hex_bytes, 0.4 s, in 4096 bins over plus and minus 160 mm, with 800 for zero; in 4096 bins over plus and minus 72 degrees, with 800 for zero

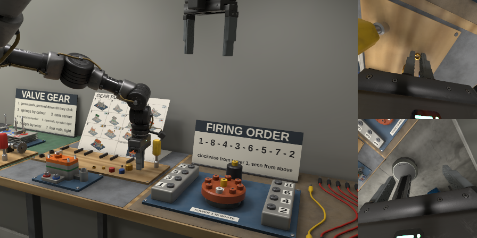R 59 -2 680, 0 100 0, 61 0 -79, 110. L -139 456 1177, 0 100 0, -28 0 -96, 12. Camera 484, 1 22 98, 100 -3 0

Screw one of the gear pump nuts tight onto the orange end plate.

8008008008008008000005479F360F7FA8077C1FFF
